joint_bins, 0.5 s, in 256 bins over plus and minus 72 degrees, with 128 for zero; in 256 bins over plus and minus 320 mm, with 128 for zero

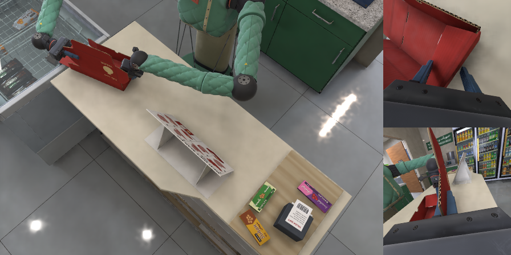R joints 77 67 -84 92 -3 71 -96, 763 -349 168, -10 99 1, 99 10 -1, 2. L joints 95 26 -100 112 -89 53 -74, 663 -147 46, 4 -47 -88, -34 82 -46, 66. Torso joints 604. Base. Camera 1377 580 1499, -39 -18 -90, -51 86 5

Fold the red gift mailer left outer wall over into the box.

128 128 128 128 128 128 128 0 143 111 114 126 119 155 121 50 129 128 128 128
